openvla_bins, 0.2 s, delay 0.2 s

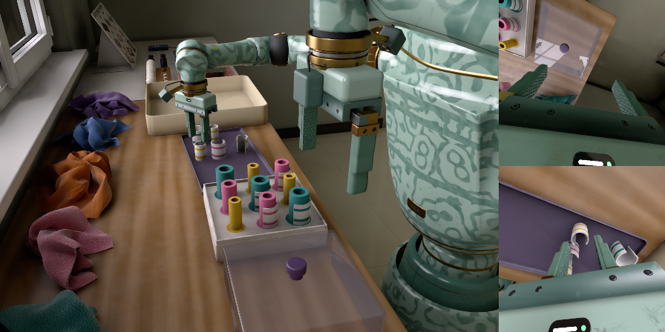R -138 -86 1181, 3 87 48, -77 -29 57, 40. L 98 -8 527, 2 88 47, 34 44 -83, 110. Base. Camera 552, -2 -88 -47

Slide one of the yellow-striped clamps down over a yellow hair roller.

129 138 134 128 128 128 94 128 128 128 128 128 128 255 128 128 128
